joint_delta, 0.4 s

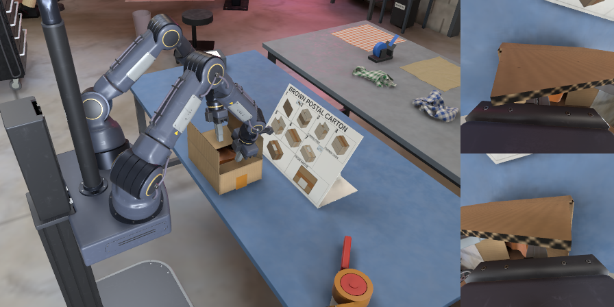R joints -30 61 -28 89 39 43 -15, 501 -12 94, -5 34 -94, -1 -94 -34, 0. L joints -19 56 -33 92 38 48 -30, 502 134 94, -6 -35 -94, -1 -94 35, 1. Torso joints 590. Base. Camera -162 -1078 1083, 40 68 -61, 86 -50 1

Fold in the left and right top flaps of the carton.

R613461572522569521362504 L482490494503495507516511 B500500500
